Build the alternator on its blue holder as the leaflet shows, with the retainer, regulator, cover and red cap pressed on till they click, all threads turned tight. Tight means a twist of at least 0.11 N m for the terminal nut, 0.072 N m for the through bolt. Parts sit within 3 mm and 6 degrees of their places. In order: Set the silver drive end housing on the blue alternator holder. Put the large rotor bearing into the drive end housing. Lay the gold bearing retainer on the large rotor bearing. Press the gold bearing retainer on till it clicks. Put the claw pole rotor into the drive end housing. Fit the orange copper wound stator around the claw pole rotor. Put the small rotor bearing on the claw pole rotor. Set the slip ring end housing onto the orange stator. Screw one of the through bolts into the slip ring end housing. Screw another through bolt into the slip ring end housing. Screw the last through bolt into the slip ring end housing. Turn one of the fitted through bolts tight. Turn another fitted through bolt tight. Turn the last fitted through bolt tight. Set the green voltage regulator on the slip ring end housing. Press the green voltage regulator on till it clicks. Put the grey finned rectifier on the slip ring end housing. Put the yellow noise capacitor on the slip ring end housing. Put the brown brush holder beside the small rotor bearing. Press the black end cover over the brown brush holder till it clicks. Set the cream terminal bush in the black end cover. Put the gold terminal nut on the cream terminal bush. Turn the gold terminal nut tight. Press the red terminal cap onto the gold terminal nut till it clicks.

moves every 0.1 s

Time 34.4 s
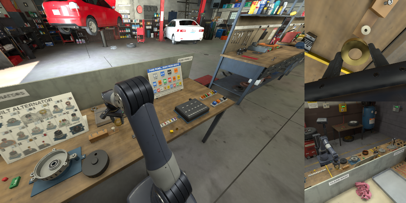C539 R437643365501600501402500519059e485543310

R462490462
R462491462
R461493462
R460495462
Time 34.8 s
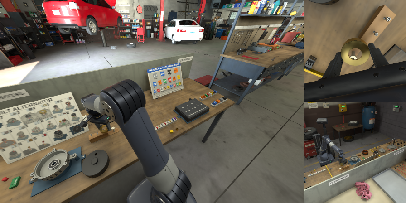C539 R419640349501600501402500519059e478543303

R461496462
R462496462
R461495461
R461495461
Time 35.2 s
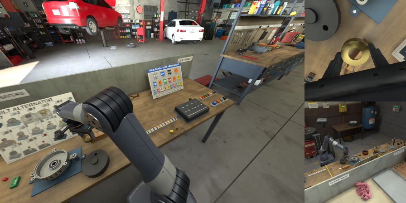C539 R401638332501600501402501519059e470545297

R461496462
R461497462
R462498462
R462499462
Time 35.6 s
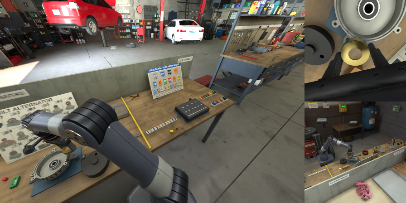C539 R384637316501600501402501519059e460551292

R463502464
R472510473499500501500
R484517484
R492514492
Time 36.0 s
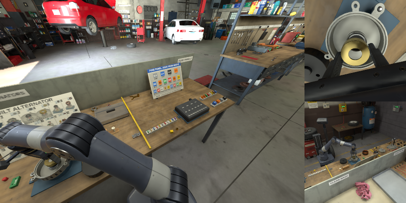C539 R371642304501600500402501519059e451559288

R497507495
R500502498
hold
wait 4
R501498501
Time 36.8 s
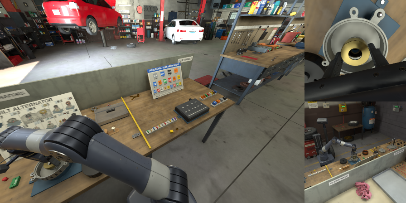C539 R370644303500600500402500519059e449560287

hold
hold
hold
R501500500
R501502500
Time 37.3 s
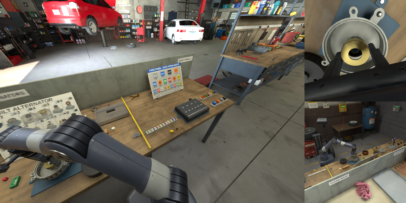C539 R370644303500600500402500519059e449560287

R501504500
R501504499
R501504499
R502505500
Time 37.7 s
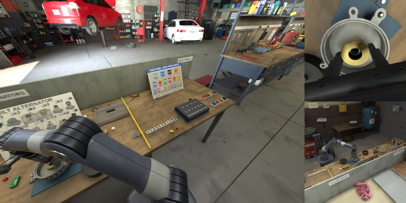C539 R370646303500600500402500519059e449561287

R502505500
R501505500
R501505500
R501504500
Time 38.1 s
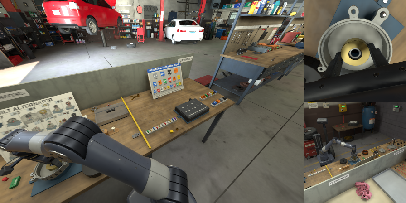C539 R370649303500600500402500519059e448561288

hold
R501499500
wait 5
R501499500500500500510
R501499500500500500508
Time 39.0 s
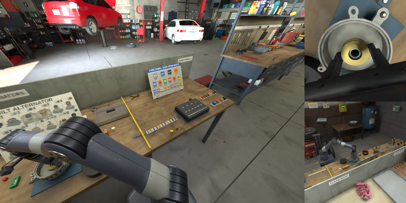C539 R370649303500600500402500519064e448562288

hold
hold
R501497500
R501490500
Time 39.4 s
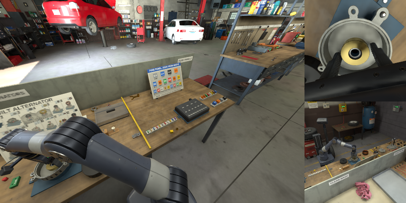C539 R370648303500600500402501519067e448561288

R501486500
hold
hold
R501499500500500500467
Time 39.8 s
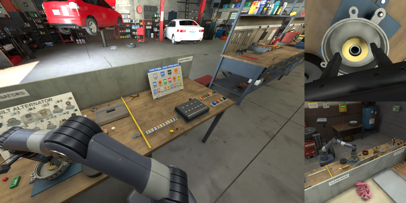C539 R370645303500600500402500519066e449561287

R501499500
hold
hold
hold
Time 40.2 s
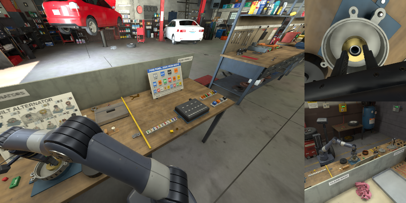C539 R370645303500600500402501519034e449561287

hold
hold
R501501500
R501502500
R502505500
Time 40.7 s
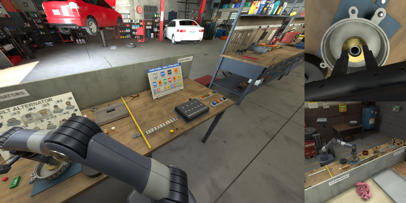C539 R370646303500600500402500519034e449561287

R502507500
R502510500
R502514500
hold
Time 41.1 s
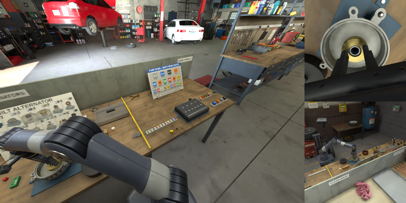C539 R369646303500600500402500519034e448561288

hold
R502508500
R502502500
R502500500
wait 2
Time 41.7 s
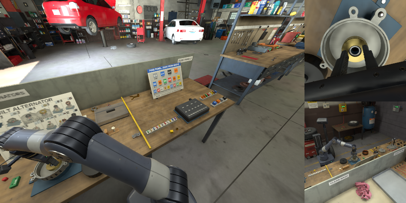C539 R370646303500600500402500519034e449561287

R501496500
R501492500
R501493500
hold
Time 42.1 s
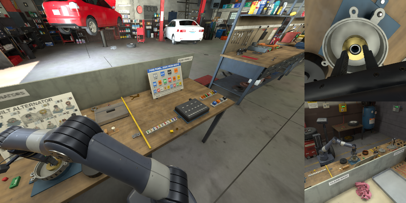C539 R370644303500600500402501519034e449560287

hold
R501499500
R501496500e500497500
R501490500e500492500
R501484500e499486500
R501480500e500481500
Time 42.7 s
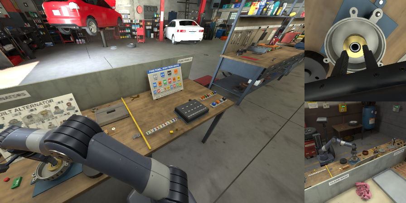C539 R370644303500600500402500519034e449560287

R501475500e500479500
R501474500e501479499
R501476500e500479499
R502478500e500479500
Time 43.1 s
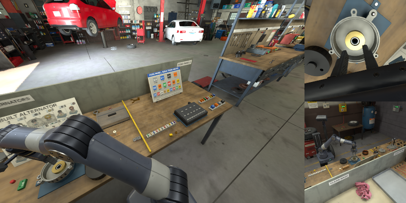C539 R370642303500600500402500519034e450560287

R502480500e499480500
R501480500e499481500
R501479500e499481500
R501480500e499480499
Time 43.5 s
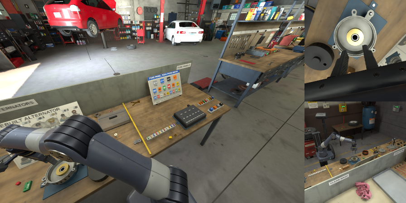C539 R370642303500600500402501519034e450560287

R501479500e499479499
R501477500e500479499
R502478499e500480499
R502480499e500481499
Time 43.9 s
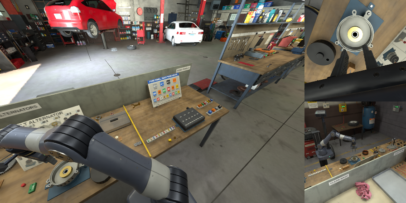C539 R370642303500600500402501519034e450560287

R501481500e499481500
R501480500e499480500
R501482500e499481500
R501486500e498483500
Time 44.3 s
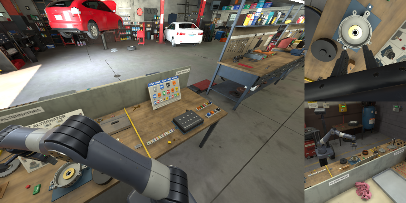C539 R370643303500600500402500519034e450560287

R501492500e498490500
hold
hold
hold
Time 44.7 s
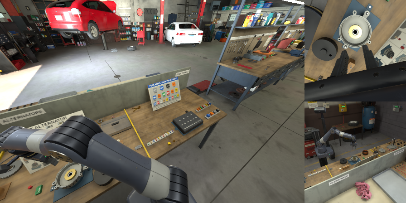C539 R370645303501600500402501519034e449560287

hold
hold
B498504500
B492513500
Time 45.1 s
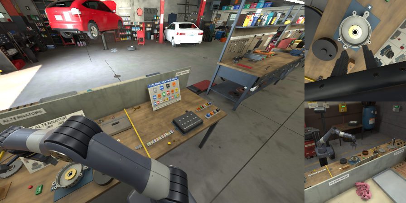C539 R370644303500600500402500519034e449560287

B487522500
B486524500
B492515500
B499508500
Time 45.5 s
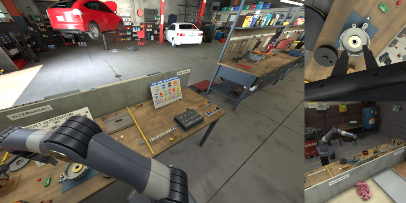C539 R370644303501600500402501519034e450560288

B505510500
B510519499
B514530499
B518539500
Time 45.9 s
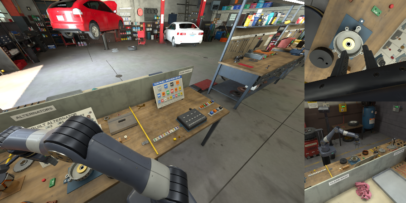C539 R370644303500600500402500519034e451560287

B521546500
B524552500
B526556499
B527558499
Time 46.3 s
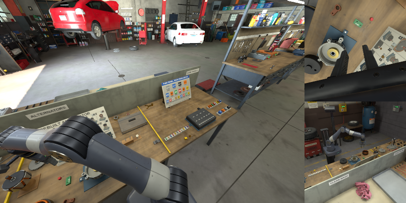C539 R370644303500600500402500519034e452560288

B528561499
B528561500
B527558500
B525555499
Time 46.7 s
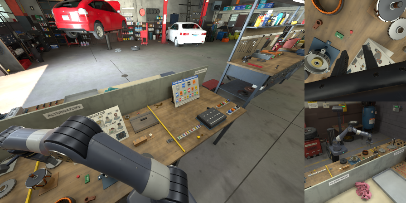C539 R370644303501600500402501519034e453560288

B523549499
B520542500
B516536500
B512527499
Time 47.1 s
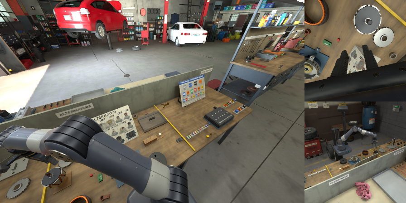C539 R370644303501600500402501519034e452560288

B508517500
B504507500
hold
hold
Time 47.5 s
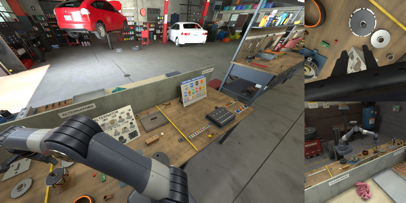C539 R370644303500600500402500519034e449560287

hold
hold
R495507496500500500494
R489515492
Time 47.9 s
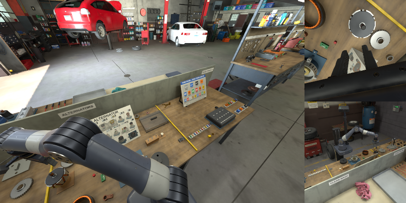C539 R368647302501600500402501519029e448561287

R483524488
R480526487
R483524489500499501500
R488517492
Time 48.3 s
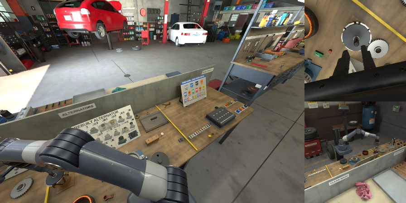C539 R360657297500600500402500518028e441571286

R494510495
R498504497
R500501499
hold
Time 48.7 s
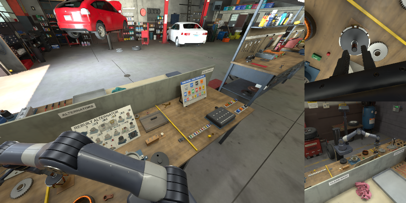C539 R359659296500600500402500518028e439574285

hold
hold
R503514501
R504529501
R503529500
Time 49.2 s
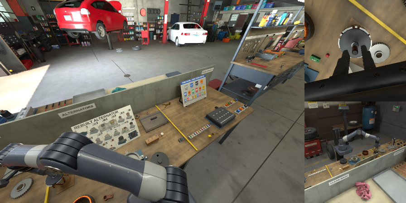C539 R359666297500600500402500518028e438576285

R502521500500500500500
R501510500
R501503500
hold
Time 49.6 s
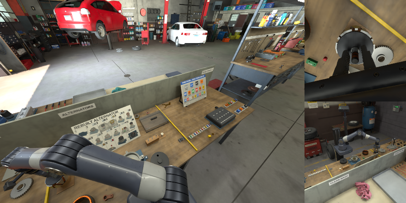C539 R360672297500600500402500518028e436579286

R501499500500500500472
hold
hold
hold
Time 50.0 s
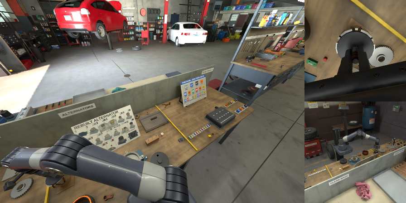C539 R360672297501600500402501518015e436579286

hold
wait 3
R501479500
R502460500
R506442501
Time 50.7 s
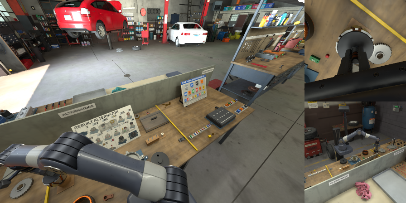C539 R361663297501600499402501518015e439576285

R515437503
R532454506
R547477510
R556491512
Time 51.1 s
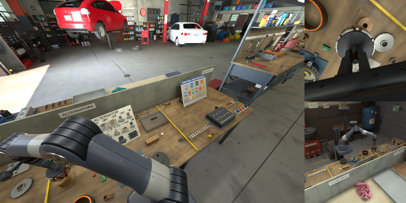C539 R375650300500600500402500518015e450559286

R555491512
R555492511
R555493511
R555493511
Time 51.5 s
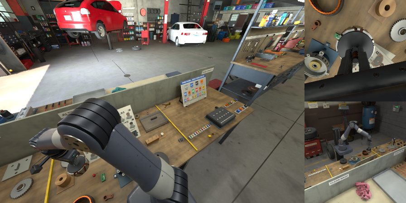C539 R399650305500600500402500518015e466546287

R554493511
R555493511
R555493512
R555493511
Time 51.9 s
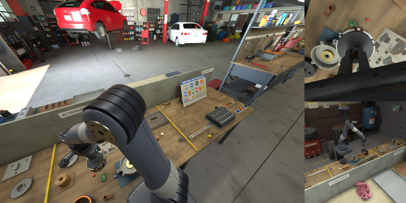C539 R422649310500600500402500518015e481537287

R555493511
R554493511
R554493512
R555494512
